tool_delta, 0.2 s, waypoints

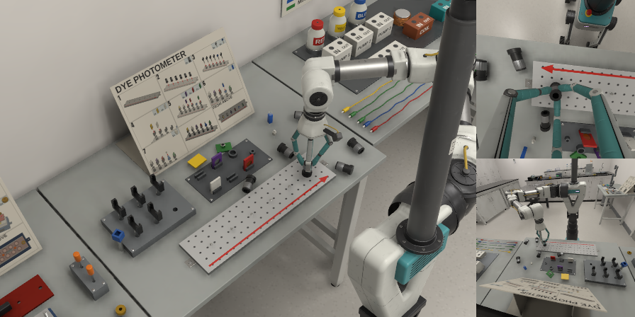R 200 1350 1181, 0 100 0, -95 0 -32, 17, tips 0 -15 198, 15 3 199, -11 11 199. Base. Camera 1406, 0 75 67, 100 0 0

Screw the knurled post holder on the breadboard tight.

R499501499500500501486t501511496i481497493m513485493
